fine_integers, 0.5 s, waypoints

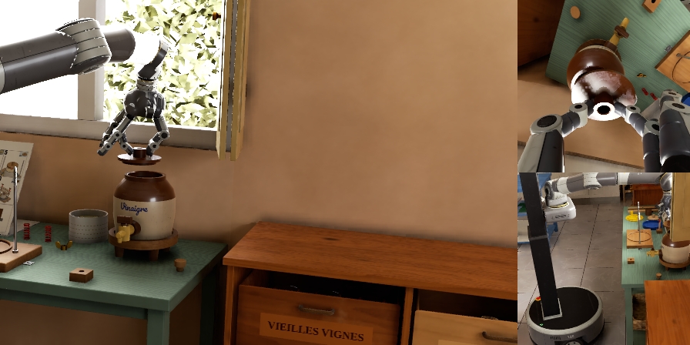R 690 -416 1026, 24 8 -97, -19 98 4, 29, tips 0 -27 175, 30 105 172, 0 25 177, -30 97 176. Camera -1320 -562 1320, 98 -9 -17, -8 -99 6
69022,-41625,102637,-2621,28769,919,2900,0,-2685,17517,3034,10482,17235,0,2545,17748,-3034,9713,17574

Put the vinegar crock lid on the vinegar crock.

70281,-43340,100837,-2616,28710,713,1448,0,-737,16753,3034,10768,17042,0,-605,16455,-3034,9680,17590
